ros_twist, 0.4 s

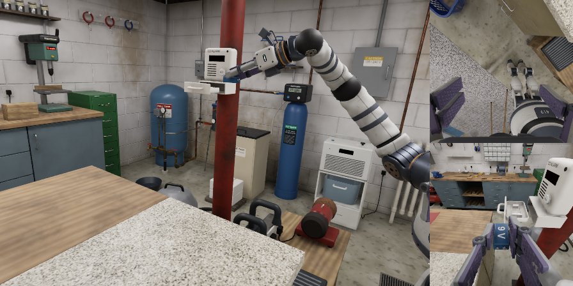R 542 -382 415, 69 -61 -39, -66 -75 0, 25. L 365 220 225, -12 0 -99, 0 -100 0, 120. Camera 756 445 432, -19 -94 -27, -98 18 4

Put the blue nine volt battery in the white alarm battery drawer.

right_twist: {linear: {x: -0.004, y: -0.051, z: 0.010}, angular: {x: 0.00, y: -0.01, z: -0.09}}
right_gripper: {position: 0.017}
left_twist: {linear: {x: 0.000, y: 0.000, z: 0.000}, angular: {x: 0.00, y: 0.00, z: 0.00}}
left_gripper: {position: 0.120}
